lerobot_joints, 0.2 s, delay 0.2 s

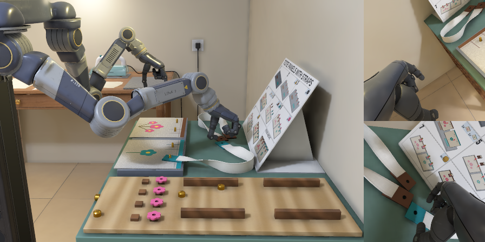R joints -6 57 -45 51 27 -61 17, 646 57 21, 0 0 -100, 91 41 -1, 28, tips 16 17 107, 16 77 108, 6 44 74, -10 40 66, -22 39 60. L joints 80 35 -32 112 47 -105 -21, 374 442 128, 0 0 -100, -100 0 0, 46, tips 15 -5 124, 15 -89 125, 6 -44 74, -10 -40 66, -21 -39 59. Torso joints 533. Base. Camera 571 -1152 473, -5 95 -30, 100 5 -1
{"right_j1.pos": -5.6, "right_j2.pos": 57.4, "right_j3.pos": -45.2, "right_j4.pos": 50.6, "right_j5.pos": 26.9, "right_j6.pos": -61.2, "right_j7.pos": 16.6, "right_grip.pos": 29, "right_thumb_x.pos": 16.2, "right_thumb_y.pos": 17.5, "right_thumb_z.pos": 106.6, "right_index_x.pos": 16.2, "right_index_y.pos": 76.6, "right_index_z.pos": 107.5, "right_middle_x.pos": 6.2, "right_middle_y.pos": 43.6, "right_middle_z.pos": 74.4, "right_ring_x.pos": -9.8, "right_ring_y.pos": 40.1, "right_ring_z.pos": 66.2, "right_little_x.pos": -21.6, "right_little_y.pos": 39.0, "right_little_z.pos": 59.7, "left_j1.pos": 80.3, "left_j2.pos": 35.0, "left_j3.pos": -32.0, "left_j4.pos": 111.7, "left_j5.pos": 46.8, "left_j6.pos": -105.2, "left_j7.pos": -20.9, "left_grip.pos": 48, "left_thumb_x.pos": 15.0, "left_thumb_y.pos": -5.0, "left_thumb_z.pos": 124.1, "left_index_x.pos": 14.9, "left_index_y.pos": -88.9, "left_index_z.pos": 125.4, "left_middle_x.pos": 6.4, "left_middle_y.pos": -43.6, "left_middle_z.pos": 74.0, "left_ring_x.pos": -9.6, "left_ring_y.pos": -40.2, "left_ring_z.pos": 65.7, "left_little_x.pos": -21.0, "left_little_y.pos": -38.8, "left_little_z.pos": 59.3, "t1.pos": 532.5, "forward.pos": 0.0, "left.pos": 0.0, "turn_left.pos": 0.0}

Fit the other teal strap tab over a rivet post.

{"right_j1.pos": -6.0, "right_j2.pos": 56.7, "right_j3.pos": -45.2, "right_j4.pos": 49.6, "right_j5.pos": 26.5, "right_j6.pos": -59.7, "right_j7.pos": 16.5, "right_grip.pos": 29, "right_thumb_x.pos": 16.1, "right_thumb_y.pos": 17.7, "right_thumb_z.pos": 105.9, "right_index_x.pos": 16.2, "right_index_y.pos": 76.7, "right_index_z.pos": 107.5, "right_middle_x.pos": 6.2, "right_middle_y.pos": 43.6, "right_middle_z.pos": 74.9, "right_ring_x.pos": -9.9, "right_ring_y.pos": 40.2, "right_ring_z.pos": 66.5, "right_little_x.pos": -21.4, "right_little_y.pos": 39.1, "right_little_z.pos": 59.6, "left_j1.pos": 80.3, "left_j2.pos": 35.0, "left_j3.pos": -32.0, "left_j4.pos": 111.7, "left_j5.pos": 46.8, "left_j6.pos": -105.2, "left_j7.pos": -20.9, "left_grip.pos": 48, "left_thumb_x.pos": 15.0, "left_thumb_y.pos": -4.7, "left_thumb_z.pos": 124.1, "left_index_x.pos": 14.8, "left_index_y.pos": -89.0, "left_index_z.pos": 125.4, "left_middle_x.pos": 6.5, "left_middle_y.pos": -43.6, "left_middle_z.pos": 74.1, "left_ring_x.pos": -9.7, "left_ring_y.pos": -40.2, "left_ring_z.pos": 65.8, "left_little_x.pos": -20.7, "left_little_y.pos": -38.8, "left_little_z.pos": 59.3, "t1.pos": 532.5, "forward.pos": 0.0, "left.pos": -0.2, "turn_left.pos": 0.0}
